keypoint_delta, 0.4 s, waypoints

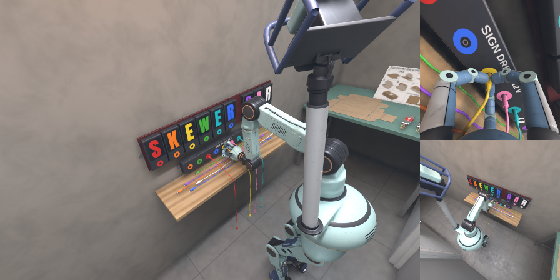R 19 795 1067, -62 5 78, 66 -50 56, 6, tips 0 -12 131, 8 5 131, -11 6 132. Base. Camera 1661, -6 56 83, 99 10 0

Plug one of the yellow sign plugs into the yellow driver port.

R500500500491506492508494506t498522480i472484466m529484466 B500500500
